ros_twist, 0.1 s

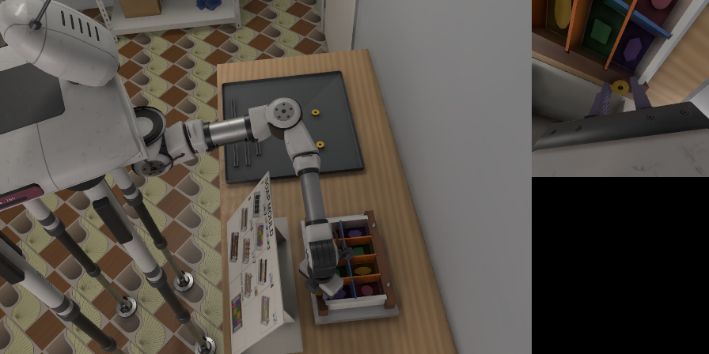R 534 -420 84, 0 0 -100, 39 -92 0, 35. Base. Camera 297 -845 1336, 16 55 -82, 93 -37 -7

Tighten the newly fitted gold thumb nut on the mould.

twist: {linear: {x: 0.006, y: -0.002, z: 0.001}, angular: {x: -0.01, y: 0.02, z: 1.81}}
gripper: {position: 0.019}
cmd_vel: {linear: {x: 0.000, y: 0.000}, angular: {z: 0.00}}
